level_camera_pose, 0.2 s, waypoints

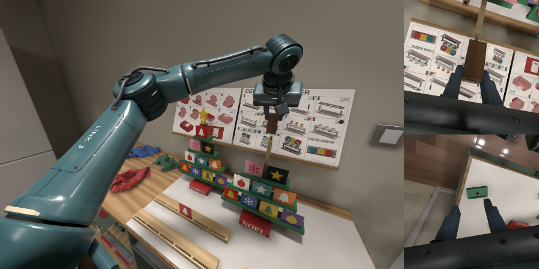R 427 324 10, -1 98 18, -100 -1 1, 42. L 236 95 440, 36 74 57, -87 3 50, 30. Base. Head 31 20. Camera 581, 0 34 94, 100 0 0
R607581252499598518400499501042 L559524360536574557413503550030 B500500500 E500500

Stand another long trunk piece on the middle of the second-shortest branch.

R607581253 L561524360537574557414503551000 E499500
